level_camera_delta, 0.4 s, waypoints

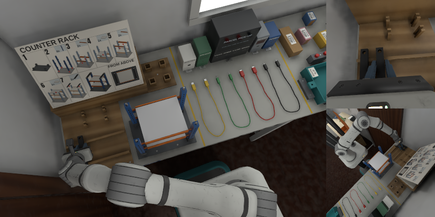R -379 1059 172, -17 82 55, 96 1 29, 25. Camera 1894, -1 95 32, 100 1 0

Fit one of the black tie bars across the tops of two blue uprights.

R500495501500500500475
